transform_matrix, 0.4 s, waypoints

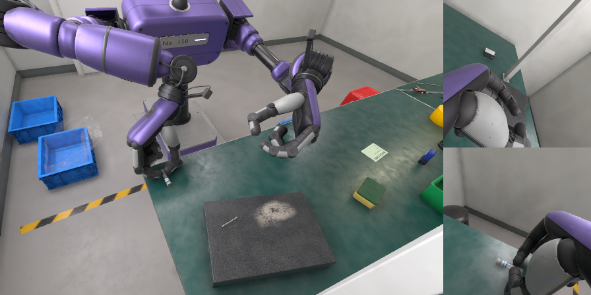R 862 -340 4, 38 3 -92, 10 -99 0, 0, tips 31 66 196, 32 96 197, 12 79 109, -18 76 97, -40 74 89. L 1006 -115 201, -8 -94 -33, -97 1 24, 6, tips 30 -59 196, 31 -105 198, 11 -76 129, -17 -71 115, -37 -69 104. Camera 1315 -426 590, -59 39 -71, 47 88 9
right matrix: 0.918 0.100 0.385 0.862 0.094 -0.995 0.035 -0.340 0.386 0.004 -0.922 0.004; gripper: 0.000; thumb: 0.031 0.066 0.196; index: 0.032 0.096 0.197; middle: 0.012 0.079 0.109; ring: -0.018 0.076 0.097; little: -0.040 0.074 0.089
left matrix: 0.223 -0.971 -0.085 1.006 -0.336 0.005 -0.942 -0.115 0.915 0.238 -0.325 0.201; gripper: 0.006; thumb: 0.030 -0.059 0.196; index: 0.031 -0.105 0.198; middle: 0.011 -0.076 0.129; ring: -0.017 -0.071 0.115; little: -0.037 -0.069 0.104

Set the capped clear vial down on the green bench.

right matrix: 0.918 0.100 0.385 0.862 0.094 -0.995 0.035 -0.341 0.386 0.004 -0.922 0.003; gripper: 0.009; thumb: 0.031 0.057 0.196; index: 0.030 0.106 0.198; middle: 0.011 0.078 0.119; ring: -0.017 0.070 0.103; little: -0.037 0.070 0.096
left matrix: 0.223 -0.971 -0.085 1.007 -0.336 0.005 -0.942 -0.115 0.915 0.238 -0.325 0.201; middle: 0.010 -0.076 0.130; ring: -0.018 -0.071 0.116
